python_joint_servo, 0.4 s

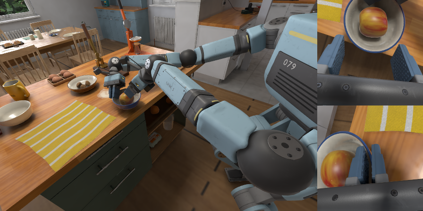R joints 69 17 -43 38 -83 81 -54, 845 -204 466, 9 80 -59, 90 -32 -29, 9. L joints 87 4 -86 73 59 -58 -139, 729 -141 539, 55 -39 -74, -57 -82 0, 75. Torso joints 259. Camera 661 405 894, -4 -76 -65, -99 10 -5
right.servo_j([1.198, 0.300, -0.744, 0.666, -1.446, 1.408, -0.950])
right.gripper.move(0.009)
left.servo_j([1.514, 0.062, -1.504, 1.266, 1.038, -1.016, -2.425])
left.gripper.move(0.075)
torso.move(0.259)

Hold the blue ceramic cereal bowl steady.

right.servo_j([1.223, 0.335, -0.705, 0.626, -1.449, 1.479, -0.983])
right.gripper.move(0.000)
left.servo_j([1.516, 0.190, -1.492, 1.498, 0.893, -0.988, -2.274])
